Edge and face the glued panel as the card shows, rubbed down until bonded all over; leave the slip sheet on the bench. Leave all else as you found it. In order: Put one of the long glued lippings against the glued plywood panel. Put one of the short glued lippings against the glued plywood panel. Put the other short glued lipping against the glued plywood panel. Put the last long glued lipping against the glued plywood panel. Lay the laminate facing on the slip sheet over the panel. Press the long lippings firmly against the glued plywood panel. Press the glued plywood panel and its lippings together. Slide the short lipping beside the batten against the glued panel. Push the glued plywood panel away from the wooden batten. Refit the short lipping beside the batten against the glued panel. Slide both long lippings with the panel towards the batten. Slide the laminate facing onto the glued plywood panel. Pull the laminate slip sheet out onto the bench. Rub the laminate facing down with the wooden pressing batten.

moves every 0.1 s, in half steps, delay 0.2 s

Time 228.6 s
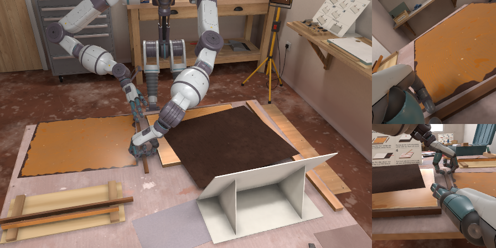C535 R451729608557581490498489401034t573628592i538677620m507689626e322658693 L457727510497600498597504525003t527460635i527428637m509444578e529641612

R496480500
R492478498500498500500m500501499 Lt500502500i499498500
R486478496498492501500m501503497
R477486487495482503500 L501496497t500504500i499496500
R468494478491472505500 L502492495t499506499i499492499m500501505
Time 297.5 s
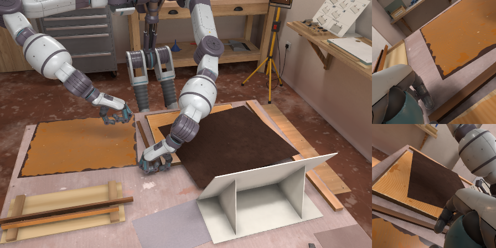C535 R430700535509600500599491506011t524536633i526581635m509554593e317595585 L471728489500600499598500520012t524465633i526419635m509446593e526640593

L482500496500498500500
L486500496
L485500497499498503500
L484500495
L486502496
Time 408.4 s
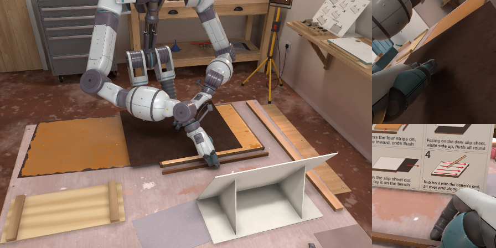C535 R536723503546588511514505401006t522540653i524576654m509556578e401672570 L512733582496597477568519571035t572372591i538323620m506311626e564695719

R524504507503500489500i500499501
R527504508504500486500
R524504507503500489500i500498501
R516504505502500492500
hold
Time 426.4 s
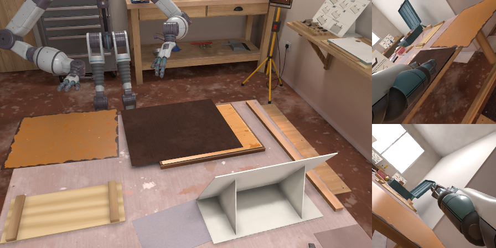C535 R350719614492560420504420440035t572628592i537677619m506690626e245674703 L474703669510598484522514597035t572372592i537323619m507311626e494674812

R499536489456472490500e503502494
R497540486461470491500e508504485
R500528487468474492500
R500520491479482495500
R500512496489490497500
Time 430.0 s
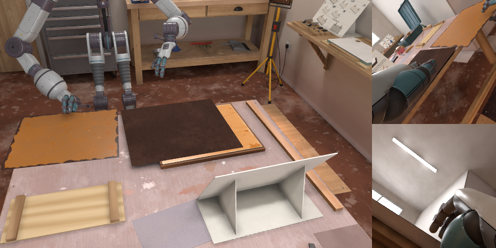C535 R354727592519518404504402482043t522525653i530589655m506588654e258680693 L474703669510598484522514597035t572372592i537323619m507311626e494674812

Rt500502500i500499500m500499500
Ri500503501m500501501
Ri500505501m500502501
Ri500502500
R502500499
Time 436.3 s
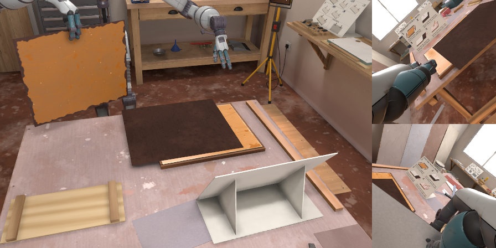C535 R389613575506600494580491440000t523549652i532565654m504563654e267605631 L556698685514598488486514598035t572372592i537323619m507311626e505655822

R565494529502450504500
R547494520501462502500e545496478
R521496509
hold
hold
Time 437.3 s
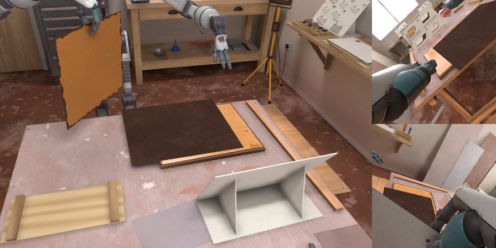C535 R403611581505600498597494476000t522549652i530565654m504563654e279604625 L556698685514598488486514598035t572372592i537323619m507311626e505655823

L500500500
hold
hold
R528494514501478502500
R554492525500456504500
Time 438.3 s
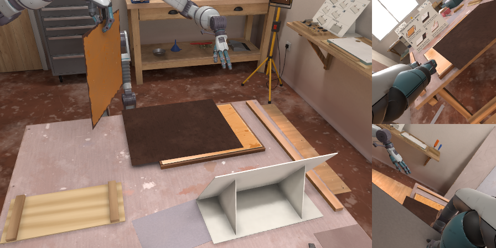C535 R418610588503600500599497516000t522549652i530565654m504562653e300604619 L556698685514598488486514598035t572372592i537323619m507311626e506655822

R563494530498450505500e595480488
R564502527495450507500e597482491
R562502523491450509500t500525489i499484492e599474495
R561504522490452510500e598468500
R560508520486454512500e590454502
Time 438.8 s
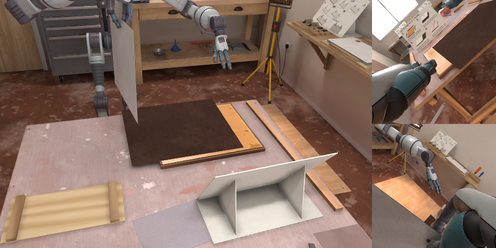C535 R435609596498600497580503560000t522549652i530565654m504562653e326599616 L556698685514598488486514598035t572372592i537323619m507311626e506655822

R560508520483454511500e580432505
R559510521485452510500e574426511
R559508521483454511500e581440516
R559514521481456510500e578450519
R559518525475458509500e565450520
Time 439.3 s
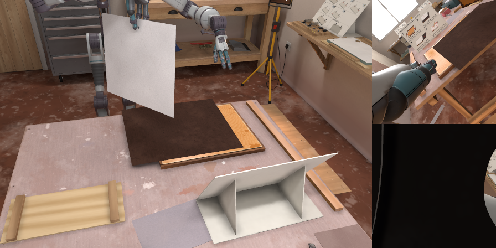C535 R451612600493598482545519587000t522549652i530565653m504562653e349584618 L556698685514598488486514598035t572372592i537323619m507311626e506655822

R557520526469460505500e553458519
R554528530464462505500e548478518
R555528532462464502500t499526489i499484493e541468517
R554532530462466500500e532454517
R549536528462468500500e531468515
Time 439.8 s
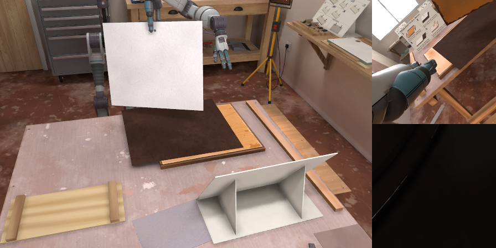C535 R467619606498589455508545589000t522549653i530565653m504562653e364574623 L556698685514598488486514598035t572372592i537323619m507311626e505655822

R537558528459474499500e519506506
R525578525457482496500
R513598520456488494500e499550494
R506606520457490491500e500588491
R504608520459492490500e498620492
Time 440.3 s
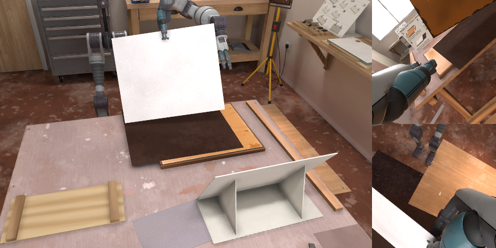C535 R478634612512566426489575565000t521548653i529565653m504562653e369576625 L556698685514598488486514598035t572372592i537323619m507311626e505655822

R503600519459494490500e500630500
R503574514468496492500e501608506
R501546511479498495500e499576507
R499522507487500498500e498542505
hold
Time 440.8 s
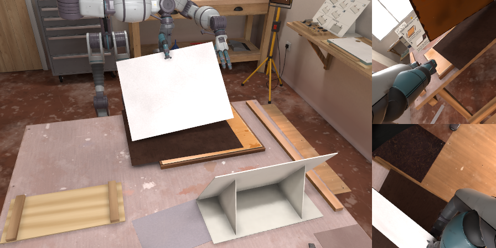C535 R480657615521538410491592537000t521548653i529565653m504562653e369604625 L556698685514598488486514598035t572372592i537323619m507311626e505655822

Rt498526489i500484493
R500502500499500498500
hold
R500500500497500499500
hold
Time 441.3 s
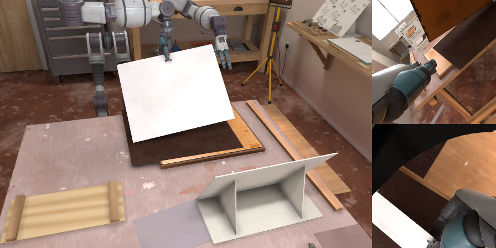C535 R480659615522535409492593534000t521548653i528565653m504562653e369606626 L556698685514598488486514598035t572372592i537323619m507311626e505655822

R498498501
L498498501
R500498500497500499500
hold
hold
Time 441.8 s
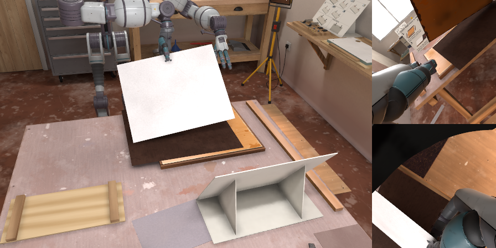C535 R480659615522535409492594534000t521548653i528565653m504562653e369606626 L556698685514598488486514598035t572372592i537323619m507311626e505655822

R499510503495500498500e498516501
R497524504492500498500e498536505
R497546506490500498500e497556511
R498560508487500498500e498572517
R498576513485500497500e494596523
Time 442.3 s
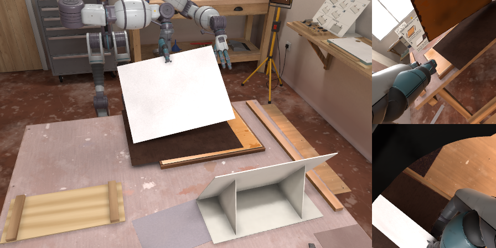C535 R479663616522532408492595531000t521548653i528565653m504562654e368613627 L556698685514598488486514598035t572372592i537323619m507311626e505655822

R496580514484500495500e492608532
R496578514485500497500e488608538 L500498500
R496576514487500498500t498526489i501486494m503488493e490590537
R496574514492500498500e488582538
R496568514e488568533
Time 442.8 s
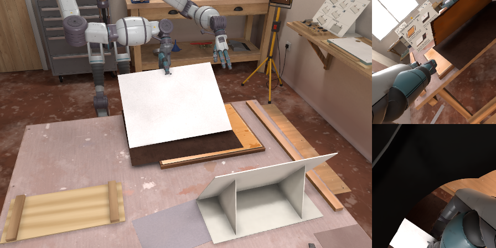C535 R479682618522521405495598521000t520548653i529564653m504563654e367639635 L556697685514598488486514598035t572372592i537323619m507311626e505655823

R496564514i498487494m500489494e489558531
R495560512e488562536
R497560511502500499500e489554531
R497556511503498501500e493536522
R498548508503498501500m501487493e496520514
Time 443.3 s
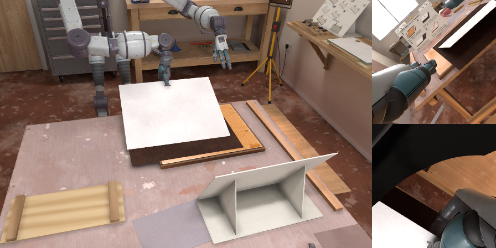C535 R478700622522519404496598519000t520548653i529564653m506564654e364656645 L556697685514598488486514598035t572372592i537323619m507311626e505655822

R498542505503500501500
R498536505504500500500
R499534503
R499532503504498500500
R497532504
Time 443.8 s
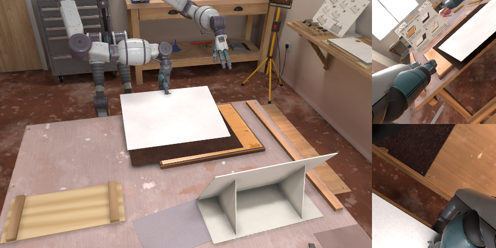C535 R478712623522522405495598521000t519548652i528564653m503564654e364660648 L556697685514598488486514598035t572372592i537323619m507311626e505655822

R499530503503500501500e494526519
R499528503504500500500e493538529
R498522505t501526489m504486492e493528522
R498512501e496510509
Rm502487493
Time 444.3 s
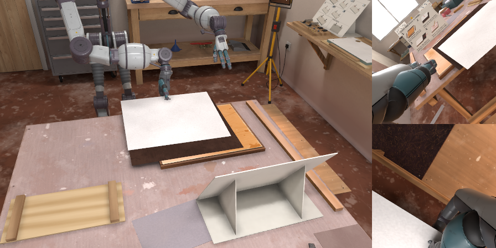C535 R478721624522525406495597524000t519549652i528564653m505564654e363667653 L556697685514598488486514598035t572372592i537323619m507311626e505655823

R500502500503500501500m496490495
hold
Rt502525489m498488493
Rm501487493
hold
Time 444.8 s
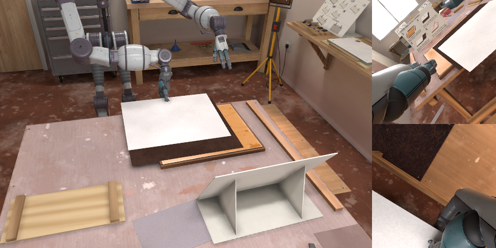C535 R477722624522526406494597525000t518549652i528565653m505564654e363667653 L556697685514598488486514598035t572372592i537323619m507311626e505655822

R499498503
R499496503
hold
hold
hold
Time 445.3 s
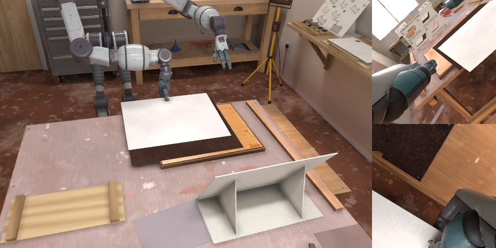C535 R477721624522526406494597525000t518549652i528565653m505564654e363667653 L556697685514598488486514598035t572372592i537323619m507311626e505655823

Rt502513496i501493498m501493497
Rt500499500i500499500m500499500
Ri500501500m500501500
hold
Rt500500499i500501499m500501499
Rm500501499
Rt500495500i499505500m500505499
R500500500t502493501i500509501m500511500
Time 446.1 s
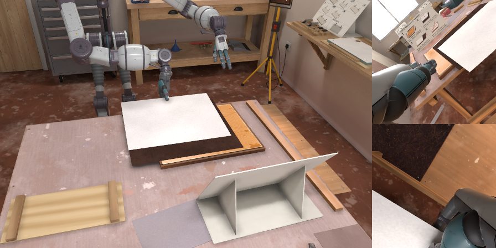C535 R477721624522526406494597525000t518547652i528567653m505567654e363667653 L556697685514598488486514598035t572372592i537323619m507311626e505655822

Ri501510501m501511500
Rt503497501i501508501m501508500
R498500505i502502501m501501500
R497500511i501498500m500498500
R495500521m500497500
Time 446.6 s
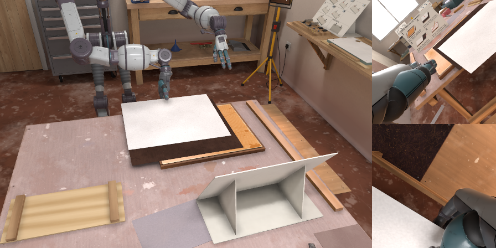C535 R477721625522526406494597525019t521540653i529579655m506579654e363667653 L556697685514598488486514598035t572372592i537323619m507311626e505655823

R492502532m500498500
R490502541i500499500
R489502547
R489498547502500499500
R489494542505502493500
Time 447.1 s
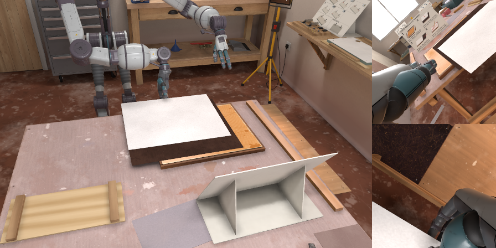C535 R475722634522526406494597525015t521540653i530576655m506576654e361670655 L556697685514598488486514598035t572372592i537323619m507311626e505655823

R486482530513508482500
R482468517525514466500
R478452505534520453500
R477444499538522444500
R474444494538526439500
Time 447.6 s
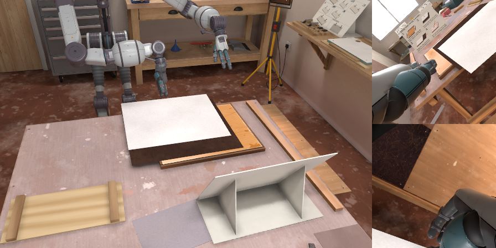C535 R470714641521540411525586545015t521540653i530576655m506576654e350676657 L556697685514598487486515598035t572372592i537323619m507311626e505655823

R471446493538530439500
R468452492532538442500
R464460488527548445500
R461468487523554449500 L495502498
R458468486522558452500 L483502493502504499500
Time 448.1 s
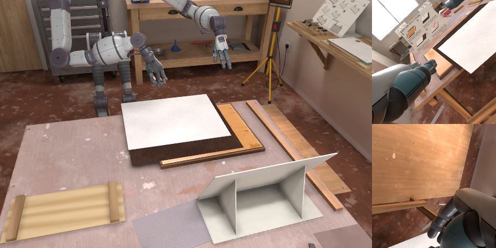C535 R462702640518556419574546549015t521540653i530576655m506576654e328687667 L556697685514598487486515598035t572372592i537323619m507311626e505655823

R458470486522560452500 L463504486502512499500
R458470484520562453500 L441506475500520500500
R458470484520562453500 L428510471500524500500
R456470485521564455500e500534589 L422508469500526500500
R448474487520562457500e484520554 L434508474501522502500
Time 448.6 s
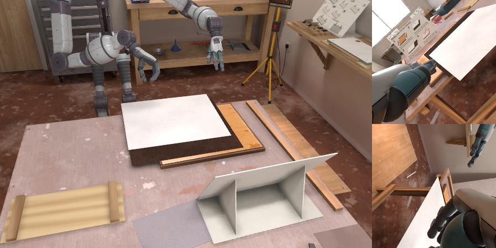C535 R450694636503570429600499503015t521540653i530576655m506576654e322701693 L544699680513598486499514599035t572372592i537323619m507311626e507654822

R432480487520558460500e459506524 L454504482501514502500
R411492491519552463500e436506529 L474504489499508503500
R390502498519548467500e427512564 L488500495
R374514506521544471500e425514592
R368516507520542474500e423508602 L501498502500500500500
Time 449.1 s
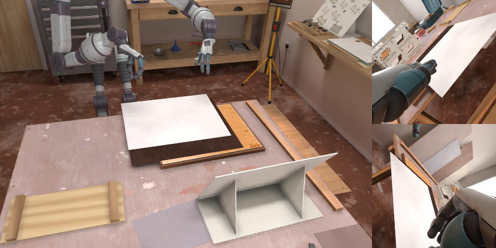C535 R428691634499584446582470451015t521540653i530576655m506576654e310705706 L533700676511598485511514598035t572372592i537323619m507311626e509653820

R367518505518540474500e425502601
R372518502519540476500e432496598
R394516505516534480500e458496591
R427510503511524487500e483498575
R458510502506514494500e496500548
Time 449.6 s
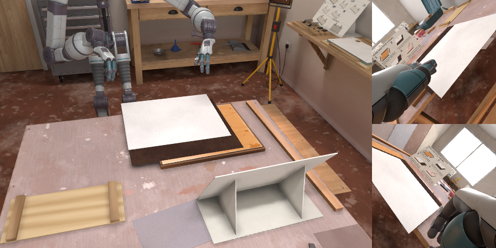C535 R393695636506593463549465420015t521540653i530576655m506576654e292705732 L533700676511598485511514598035t572372592i537323619m507311626e509653820

R484504500
hold
hold
hold
hold
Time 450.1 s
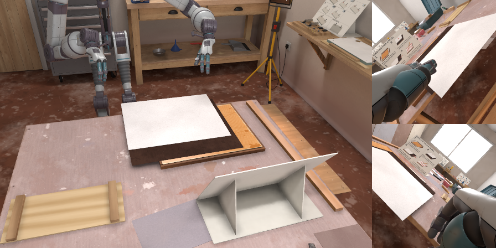C535 R390696636505593465545466417015t521540653i530576655m506576654e291704738 L533700676511598485511514598035t572372592i537323619m507311626e509653820

B501501500
B503503500
B506507500
B510512500
B514518500
B518522500
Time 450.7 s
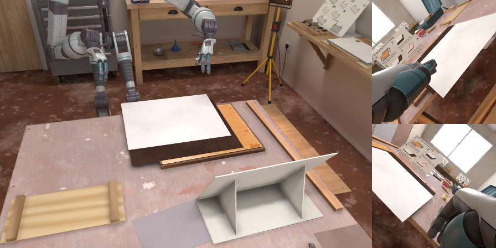C535 R394696634505593464545466417015t521540653i530576655m506576654e294704736 L537700674511598485511514598035t572372592i537323619m507311626e513653818

B521526500
B524529500
B526532500
B528534500
B529536500
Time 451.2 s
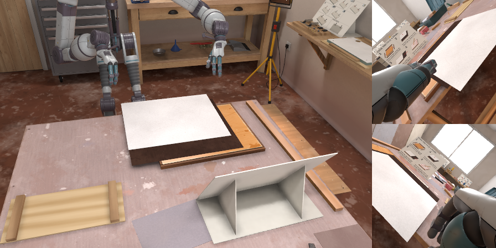C535 R412696625505593465545466417015t521540653i530576655m506576654e311704728 L555700665511598485511514598035t572372592i537323619m507311626e529653810

B530537500
B530537500
B529535500
B528534500
B526532500
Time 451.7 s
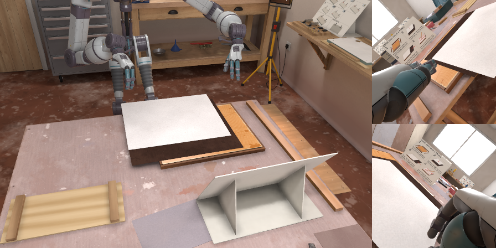C535 R433696615505593465545466417015t521540653i530576655m506576654e334704717 L576700655511598485511514598035t572372592i537323619m507311626e553653799

B523529500
B520525500
B517521499
B514516499
B510512500
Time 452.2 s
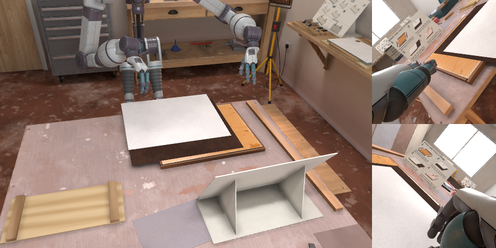C535 R452696606505593465545466417015t521540653i530576655m506576654e352704708 L595700646510598485511514598035t572372592i537323619m507311626e570653790

B506507501
hold
hold
hold
hold
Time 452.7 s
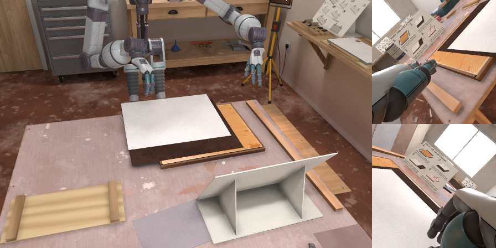C535 R454696605505593465545466417015t521540653i530576655m506576654e356704706 L597700645511598485511514598035t572372592i537323619m507311626e574653789

hold
hold
Rt511505500i501512502m500503502
Rt542522493i502544500m499523507
Rt559543476i505577485m499560504
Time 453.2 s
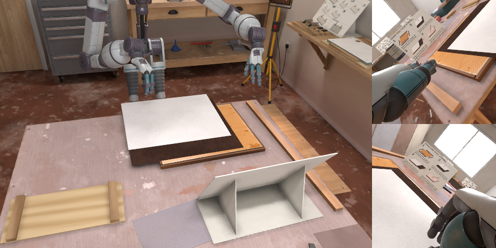C535 R455696605505593465545466417016t523541653i530578655m506577655e356704706 L598700645511598485511514598035t572372592i537323619m507311626e574653789

Rt551560457i506579470m500595480
Rt516565447i505557466m501584468
Rt489550459i503528476m501552469
Rt486526479m501519484
Rt492510491m501507493
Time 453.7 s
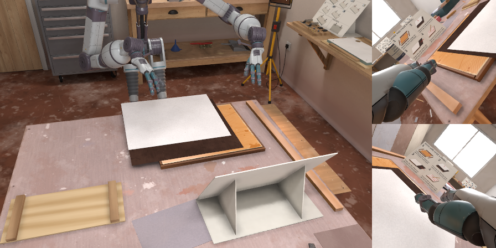C535 R455696605505593465545466417037t579623595i537675622m506686630e356704706 L598700645511598485511514598035t572372592i537323619m507311626e574653789

Rt497503498
Rt497501500 Lt509505503i498504505m499505505
Rt500500499m500502497 Lt527532520i493516517m498539525
Rt500500501 Lt522568543i488527524m499602519
Lt486599556i488536525m502624471
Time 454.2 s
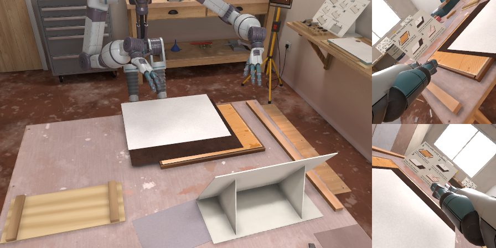C535 R454696605505593465545466417035t573628591i537677620m507690626e356704706 L598700645511598485511514598035t590388602i533332630m505334645e574653789

Rt499500501m500502497 Lt431610543i491527516m504589442
Rm500502497 Lt428579520i496521510m503534449
Rm500502497 Lt451541501
Rm500502498 Lt483516496m500501494
Rm500502498 Lt494506498
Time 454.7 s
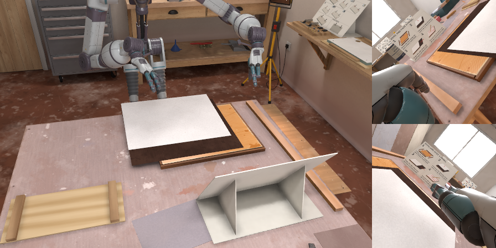C535 R454696605505593465545466417034t573628592i537677620m507687629e356704706 L598700645511598485511514598080t527508654i522369652m509445595e574653789

Rt508494503i498497504m500496503
Rt526468520i493485515m498460523
Rt522432543i488467527m499398518
Rt487401556i488466525m502378470
Rt431390543i491468518m503413442
